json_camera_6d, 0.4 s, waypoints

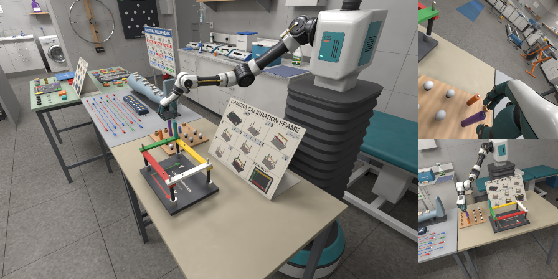R -221 -122 1255, 0 86 51, -93 18 -30, 36, tips 15 21 124, 24 72 125, 6 72 125, -10 40 66, -21 39 59. Base. Camera 1466, -4 -86 -52
{"arm": {"position": [-0.221, -0.122, 1.255], "rotation": [0.355, 0.472, -0.807, -0.935, 0.184, -0.304], "gripper": 0.036, "thumb": [0.015, 0.021, 0.124], "index": [0.024, 0.072, 0.125], "middle": [0.006, 0.072, 0.125], "ring": [-0.010, 0.040, 0.066], "little": [-0.021, 0.039, 0.059]}, "base": [0.000, 0.000, 0.000]}

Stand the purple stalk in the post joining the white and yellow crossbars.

{"arm": {"position": [-0.221, -0.093, 1.271], "rotation": [0.355, 0.472, -0.807, -0.935, 0.182, -0.304], "gripper": 0.026, "thumb": [0.015, 0.031, 0.122], "index": [0.024, 0.067, 0.124], "middle": [0.006, 0.067, 0.123], "ring": [-0.010, 0.040, 0.064], "little": [-0.022, 0.039, 0.058]}, "base": [0.000, 0.000, 0.000]}
